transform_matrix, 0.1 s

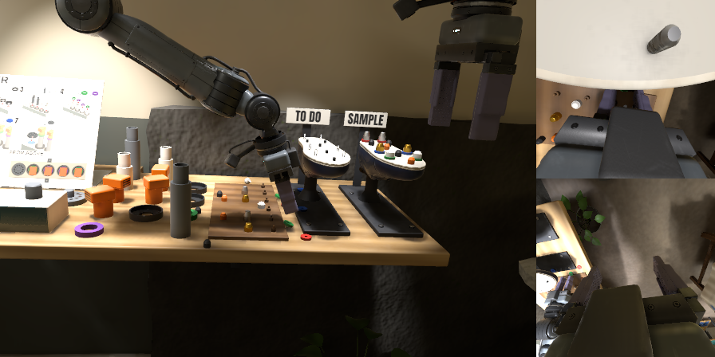R 525 -101 285, 0 0 -100, 0 -100 0, 94. L 370 232 52, 34 0 -94, 0 -100 0, 32. Base. Camera 239 -600 345, 10 96 -27, 99 -8 6
right matrix: 1.000 0.000 0.000 0.525 0.000 -1.000 0.000 -0.101 0.000 0.000 -1.000 0.285; gripper: 0.094
left matrix: 0.939 0.005 0.344 0.370 0.005 -1.000 0.001 0.232 0.344 0.001 -0.939 0.052; gripper: 0.032
base: 0.000 0.000 0.000

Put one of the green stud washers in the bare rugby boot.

left matrix: 0.939 0.005 0.344 0.372 0.005 -1.000 0.001 0.232 0.344 0.001 -0.939 0.048
